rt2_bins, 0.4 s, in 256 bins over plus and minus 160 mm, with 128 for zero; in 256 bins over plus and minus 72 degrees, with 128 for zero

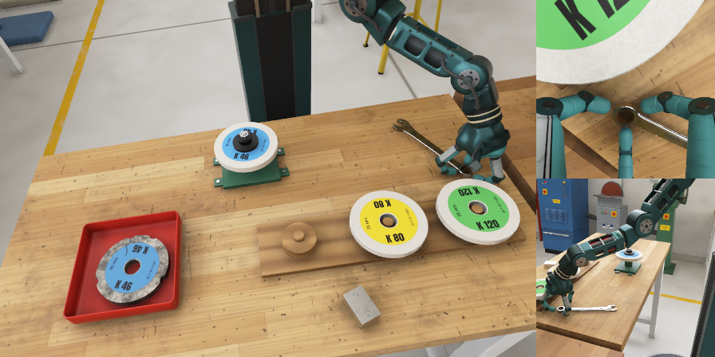R 512 309 0, 0 1 -100, -94 -34 0, 43, tips 0 -30 136, 26 15 137, -26 15 136. Base. Camera 966 -199 697, -63 7 -77, 22 97 -9

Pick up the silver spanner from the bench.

0 128 128 128 127 128 128 193 128 130 128 125 125 128 131 127 128 128 128 128
